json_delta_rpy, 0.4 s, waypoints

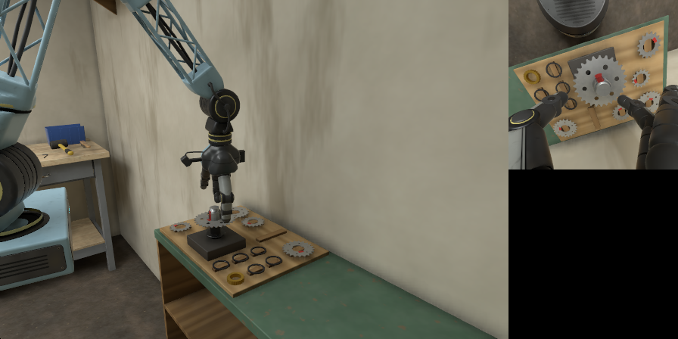R 546 8 146, 1 9 -100, 20 98 9, 89, tips 0 -58 176, 30 121 161, 0 55 178, -30 122 159. Camera 205 -837 505, 45 85 -28, 88 -47 -2

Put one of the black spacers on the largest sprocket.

{"arm": {"position": {"x": 35.4, "y": -36.8, "z": -10.4}, "rotation": {"roll": -2.1, "pitch": 1.0, "yaw": -8.6}, "grip": 0.41, "thumb": {"thumb_x": 0.0, "thumb_y": 10.1, "thumb_z": -2.0}, "index": {"index_x": 0.0, "index_y": 3.8, "index_z": -3.7}, "middle": {"middle_x": 0.0, "middle_y": -18.2, "middle_z": -15.1}, "ring": {"ring_x": 0.0, "ring_y": 2.6, "ring_z": -1.9}}}
